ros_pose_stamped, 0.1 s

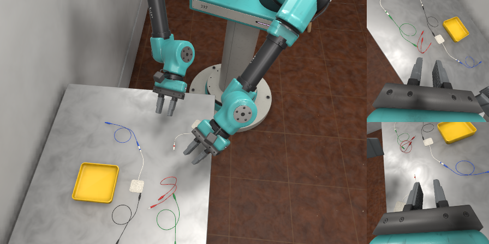R 800 -41 82, 82 11 -56, 13 -99 0, 27. L 918 109 100, 70 -42 -58, -40 -90 17, 26. Camera 1313 258 940, -49 -22 -84, -41 91 0
right_pose: {position: {x: 0.8002, y: -0.0407, z: 0.0822}, orientation: {x: -0.881, y: -0.056, z: -0.469, w: 0.031}}
right_gripper: {position: 0.0265}
left_pose: {position: {x: 0.9178, y: 0.1085, z: 0.1005}, orientation: {x: 0.876, y: -0.147, z: 0.427, w: 0.170}}
left_gripper: {position: 0.0257}

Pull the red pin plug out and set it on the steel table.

left_pose: {position: {x: 0.9258, y: 0.1103, z: 0.1004}, orientation: {x: 0.866, y: -0.172, z: 0.452, w: 0.126}}
